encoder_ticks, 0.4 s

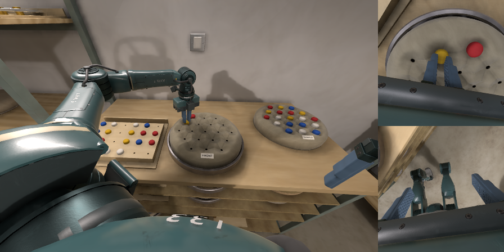R joints 119 44 -87 122 -60 98 -99, 323 -141 271, 0 0 -100, 0 -100 0, 110. L joints 96 60 -99 90 -87 86 -83, 490 355 98, 0 1 -100, 92 -39 -1, 14. Torso joints 356. Base. Head 36 40. Camera 97 50 474, 62 46 -64, 59 -80 0
3399,2549,1060,3433,1365,3164,917,110,3140,2730,917,3076,1056,3028,1106,14,356,0,0,2048,2463,2504

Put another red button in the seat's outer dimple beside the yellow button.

3399,2548,1061,3432,1366,3165,916,110,3166,2855,933,3178,1055,3071,1085,42,356,0,0,2048,2463,2504
